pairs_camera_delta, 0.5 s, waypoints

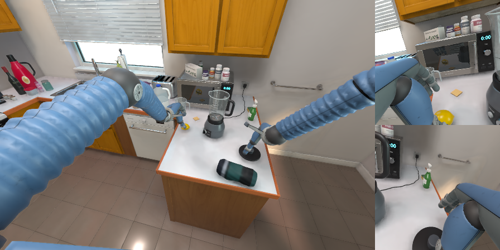R 409 105 911, -15 56 81, 69 -53 49, 154, tips 23 -21 195, 38 172 196, 7 173 199, -23 173 192. L -30 -42 1098, 37 49 79, 7 83 -55, 95, tips 27 -14 198, 37 -135 200, 7 -135 200, -22 -136 194. Camera 773, 0 -79 -62

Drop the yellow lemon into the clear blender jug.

R: position x=+8 y=+14 z=+1 rotation rx=-0.2 ry=-0.3 rz=+0.3 thumb thumb_x=+0 thumb_y=+0 thumb_z=+0 index index_x=+0 index_y=+1 index_z=+0 middle middle_x=-1 middle_y=+0 middle_z=+0 ring ring_x=+0 ring_y=-1 ring_z=+1 | L: position x=+5 y=+0 z=+15 rotation rx=+1.3 ry=-2.5 rz=+1.2 grip=+1 thumb thumb_x=+0 thumb_y=+0 thumb_z=+0 index index_x=+0 index_y=+0 index_z=+0 middle middle_x=+0 middle_y=+0 middle_z=+0 ring ring_x=+0 ring_y=+0 ring_z=+0
